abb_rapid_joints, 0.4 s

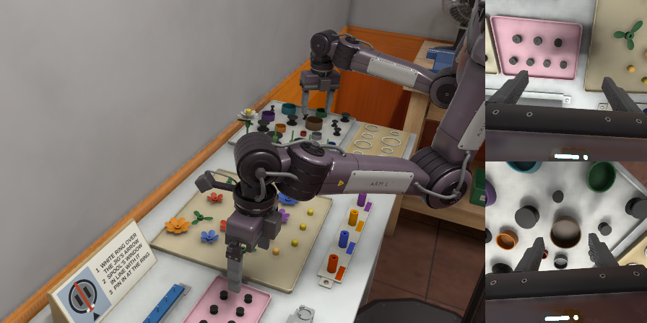R joints 9 2 2 92 11 -102 39, 496 -264 65, 0 0 -100, -78 -62 0, 65. L joints 7 1 45 101 -14 -107 -31, 380 481 93, 0 0 -100, 0 -100 0, 110. Torso joints 794. Base. Camera 149 1059 662, 35 -79 -51, -90 -43 5
T_ROB_R: MoveAbsJ [9.3,2.4,2.1,92.3,10.7,-101.8,38.7], vmax, fine, tool0;
T_ROB_R: g_MoveTo 65.1;
T_ROB_L: MoveAbsJ [7.0,1.0,44.9,100.9,-14.2,-107.1,-31.1], vmax, fine, tool0;
T_ROB_L: g_MoveTo 110.0;
Set_torso [793.5];
Set_base [0.0,0.0,0.0];

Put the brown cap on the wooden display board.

T_ROB_R: MoveAbsJ [9.1,2.1,2.1,91.2,10.8,-100.4,38.7], vmax, fine, tool0;
T_ROB_L: MoveAbsJ [7.0,1.0,44.9,100.8,-14.2,-106.9,-31.1], vmax, fine, tool0;
